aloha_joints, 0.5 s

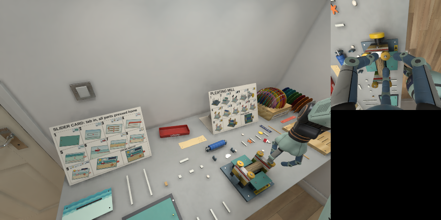R joints 44 16 103 9 54 149, 326 -322 156, 0 0 -100, -95 30 0, 39, tips 0 -28 147, 24 14 147, -24 14 147. Torso joints 227. Base. Camera 62 202 668, 79 -8 -60, -10 -100 0
[0.776, 0.276, 1.797, 0.149, 0.947, 2.593, 0.28, 0.000, -0.028, 0.147, 0.024, 0.014, 0.147, -0.024, 0.014, 0.147, 0.227, 0.000, 0.000, 0.000]

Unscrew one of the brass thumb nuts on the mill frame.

[0.765, 0.316, 1.830, 0.157, 0.872, 2.591, 0.28, 0.000, -0.028, 0.147, 0.024, 0.014, 0.147, -0.024, 0.014, 0.147, 0.227, 0.000, 0.000, 0.000]
